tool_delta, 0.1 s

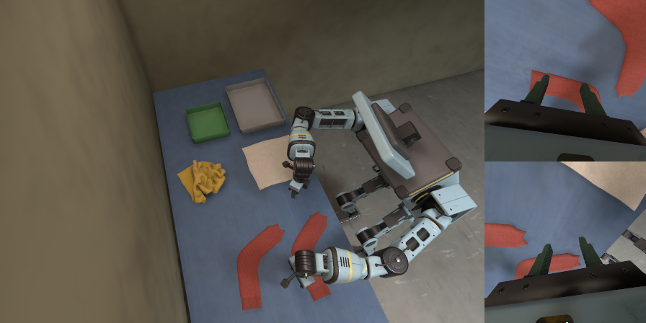R 204 1250 664, -1 100 -3, 55 3 84, 52. L 174 1260 290, 0 100 2, -42 -1 91, 61. Base. Camera 2179, -3 83 55, 100 4 0

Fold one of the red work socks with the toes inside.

R500500500 L500500500 B519535475
